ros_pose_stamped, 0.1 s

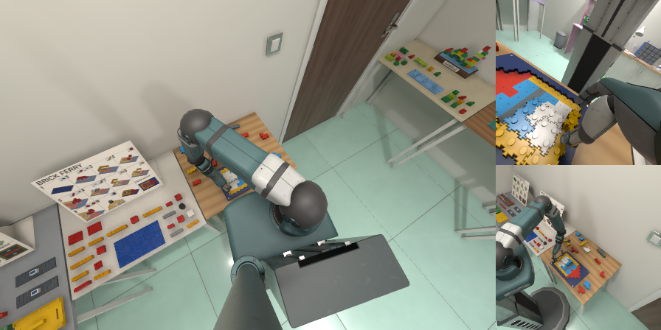R 347 184 56, 7 -26 -96, -95 -31 1, 63, tips 13 4 124, 21 82 125, 4 82 125. Base. Camera -1 157 994, 40 -11 -91, -27 -96 0
pose: {position: {x: 0.3473, y: 0.1842, z: 0.0557}, orientation: {x: 0.802, y: -0.582, z: 0.106, w: 0.085}}
gripper: {position: 0.0632}
thumb: {thumb_x: 0.0129, thumb_y: 0.0036, thumb_z: 0.1240}
index: {index_x: 0.0212, index_y: 0.0818, index_z: 0.1254}
middle: {middle_x: 0.0040, middle_y: 0.0819, middle_z: 0.1251}
base: {forward: 0.0000, left: 0.0000, turn_left: 0.000}

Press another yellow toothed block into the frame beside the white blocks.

pose: {position: {x: 0.3620, y: 0.1912, z: 0.0710}, orientation: {x: 0.819, y: -0.565, z: 0.093, w: 0.041}}
gripper: {position: 0.0565}
thumb: {thumb_x: 0.0145, thumb_y: 0.0112, thumb_z: 0.1240}
index: {index_x: 0.0215, index_y: 0.0811, index_z: 0.1257}
middle: {middle_x: 0.0040, middle_y: 0.0817, middle_z: 0.1251}
base: {forward: 0.0001, left: 0.0000, turn_left: 0.000}
